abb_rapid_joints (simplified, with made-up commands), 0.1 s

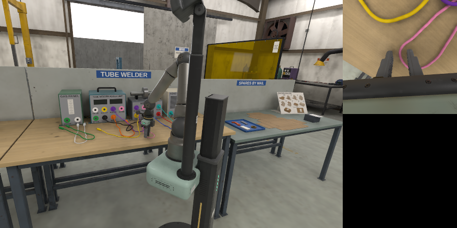R joints 72 24 56 139 -39 29 7, 362 -121 21, 8 1 -100, 14 -99 0, 26. Torso joints 519. Base. Camera -348 832 530, 46 -84 -28, -87 -49 5
MoveAbsJ [72.5,24.0,56.1,138.7,-39.2,28.6,7.3], v10, fine, tool0;
g_MoveTo 25.9;
Set_torso [518.9];
Set_base [0.0,0.0,0.0];

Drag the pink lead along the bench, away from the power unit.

MoveAbsJ [70.9,24.3,54.5,139.0,-40.5,27.6,8.7], v80, fine, tool0;
Set_base [0.1,-0.1,0.0];
